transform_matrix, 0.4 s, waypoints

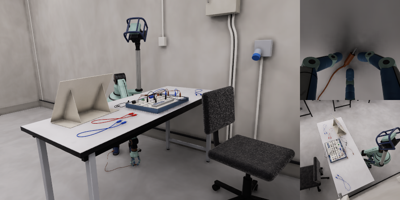R 334 108 20, -1 0 -100, 97 24 -1, 36, tips 0 -26 146, 22 13 146, -22 13 147. Base. Camera 2370 63 1174, -97 11 -23, 12 99 -3
matrix: -0.236 0.972 -0.005 0.334 0.972 0.236 -0.002 0.108 -0.001 -0.006 -1.000 0.020; gripper: 0.036; thumb: 0.000 -0.026 0.146; index: 0.022 0.013 0.146; middle: -0.022 0.013 0.147
base: 0.000 0.000 0.000

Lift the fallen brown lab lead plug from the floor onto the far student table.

matrix: -0.233 0.973 -0.003 0.334 0.973 0.233 -0.002 0.108 -0.001 -0.003 -1.000 0.015; gripper: 0.037; thumb: 0.000 -0.026 0.147; index: 0.023 0.014 0.147; middle: -0.023 0.014 0.147
